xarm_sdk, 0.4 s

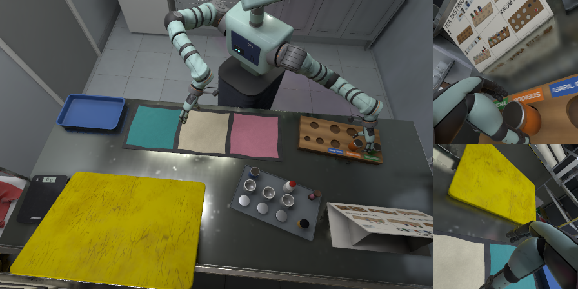R 557 63 194, 0 0 -100, 100 0 0, 81, tips 13 -10 103, 18 89 104, 3 90 105. L 49 731 71, -2 1 -100, -45 -89 0, 68, tips 13 1 105, 18 -79 105, 3 -80 105. Base. Camera 906 530 1055, -33 -29 -90, -68 73 1
right.set_servo_cartesian([557.2, 62.8, 194.3, -179.9, 0.1, 90.0])
right.set_gripper_position(850)
right.move_thumb(12.6, -10.3, 103.3)
right.move_index(17.8, 89.0, 104.3)
right.move_middle(3.4, 89.6, 105.3)
left.set_servo_cartesian([49.2, 731.2, 71.2, 179.7, 1.4, -26.8])
left.set_gripper_position(719)
left.move_thumb(13.1, 1.3, 104.5)
left.move_index(18.1, -79.2, 105.2)
left.move_middle(3.5, -79.7, 105.2)
base.move(0.0, 0.0, 0.0)

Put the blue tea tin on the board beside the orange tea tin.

right.set_servo_cartesian([557.2, 63.0, 194.3, -179.9, 0.1, 90.0])
left.set_servo_cartesian([72.7, 716.5, 120.6, 179.7, 1.4, -28.0])
left.set_gripper_position(726)
left.move_thumb(13.1, 1.6, 104.5)
left.move_index(18.0, -79.4, 105.2)
left.move_middle(3.6, -79.7, 104.8)
